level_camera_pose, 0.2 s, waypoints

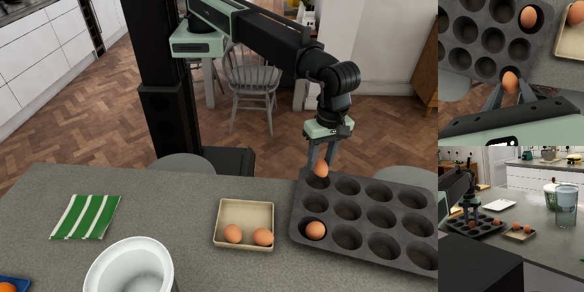R 243 561 557, 1 100 1, -97 1 -23, 41. Camera 1571, -4 65 76, 100 7 0
R561640389501600501403501477041

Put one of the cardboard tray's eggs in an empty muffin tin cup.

R561643389501600501403501477038
